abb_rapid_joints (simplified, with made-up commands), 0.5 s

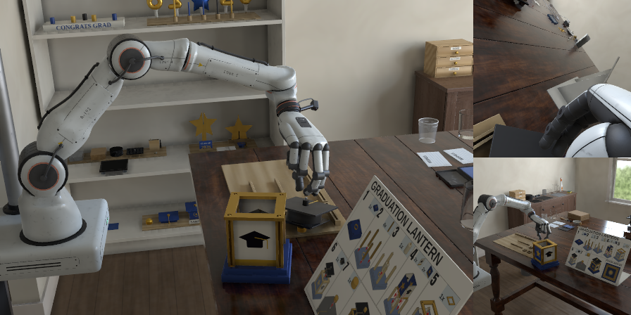R joints -10 37 74 -74 90 62, 725 -49 117, -15 -20 -97, 40 -91 13, 28, tips 21 42 177, 33 91 178, 9 91 178, -14 57 94, -31 56 85. Torso joints 531. Base. Camera 405 -1478 778, 9 93 -37, 99 -12 -4
MoveAbsJ [-10.3,36.8,74.5,-74.4,90.4,61.8], v10, fine, tool0;
g_MoveTo 27.5;
Set_thumb [21.5,42.1,176.5];
Set_index [33.3,90.8,178.4];
Set_middle [8.8,91.0,177.5];
Set_ring [-13.9,57.2,94.0];
Set_little [-30.6,55.8,84.6];
Set_torso [531.0];
Set_base [0.0,0.0,0.0];

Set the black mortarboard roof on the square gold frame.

MoveAbsJ [-10.3,37.6,74.7,-74.3,89.8,63.0], v30, fine, tool0;
g_MoveTo 27.8;
Set_thumb [21.6,42.3,176.7];
Set_index [33.3,90.7,178.4];
Set_middle [8.8,91.2,177.6];
Set_ring [-13.9,57.2,94.1];
Set_little [-30.0,56.1,83.9];
